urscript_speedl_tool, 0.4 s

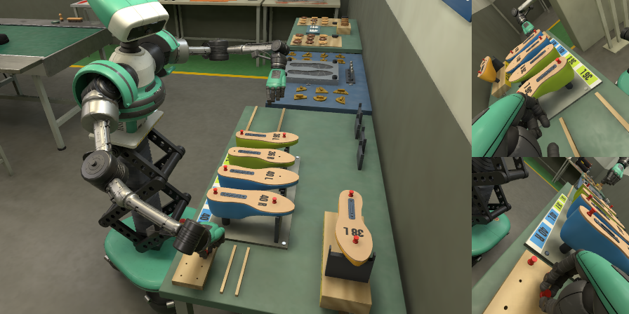R -105 767 663, 2 100 7, 23 -7 97, 5, tips 15 36 125, 24 57 125, 6 56 125, -10 41 66, -21 39 59. L 128 633 1325, -1 100 1, 24 0 97, 13, tips 17 -27 107, 17 -66 108, 6 -43 74, -10 -40 66, -22 -39 59. Base. Camera 802, -2 56 83, 100 3 0

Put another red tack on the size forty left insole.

speedl(in_tool([-0.001, 0.002, -0.038, 0.00, 0.00, 0.00]), a=5) # right
rq_move(255) # right
set_thumb([0.001, 0.019, -0.006]) # right
set_index([-0.002, -0.009, -0.005]) # right
set_middle([0.000, -0.008, -0.003]) # right
set_ring([0.000, 0.000, -0.013]) # right
set_little([0.001, 0.000, -0.006]) # right
speedl(in_tool([0.000, 0.000, 0.000, 0.00, 0.00, 0.00]), a=5) # left
rq_move(221) # left
set_thumb([0.000, 0.000, 0.000]) # left
set_index([0.000, 0.000, 0.000]) # left
set_middle([0.000, 0.000, 0.000]) # left
set_ring([0.000, 0.000, 0.000]) # left
set_little([0.000, 0.000, 0.000]) # left
set_base([0.000, 0.000, 0.000])
